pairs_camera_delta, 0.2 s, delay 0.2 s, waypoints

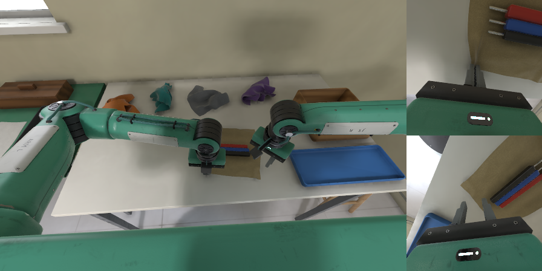R 203 83 585, -1 60 80, -77 -51 37, 37. L 11 127 604, 0 60 80, 100 5 -4, 2. Head -3 53. Camera 572, 0 -60 -80

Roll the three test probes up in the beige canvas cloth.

R: position x=-5 y=+18 z=-3 rotation rx=-0.1 ry=-9.0 rz=-12.5 grip=-3 | L: position x=-1 y=+2 z=+2 rotation rx=+0.0 ry=+0.4 rz=+0.5 grip=+3
